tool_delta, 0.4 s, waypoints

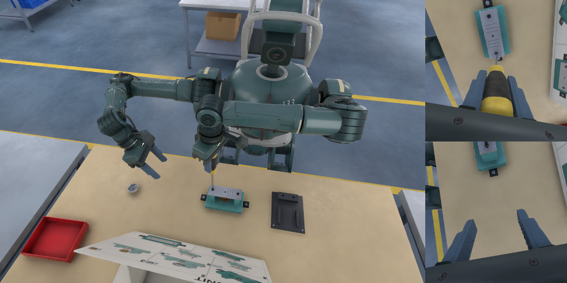R -178 642 474, 50 86 -9, -18 0 -98, 60. L -6 580 438, 1 100 1, -57 1 -82, 29. Base. Camera 790, 0 74 67, 100 1 0

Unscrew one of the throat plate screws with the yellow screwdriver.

R501500500 L500502502500499391471 B501500500
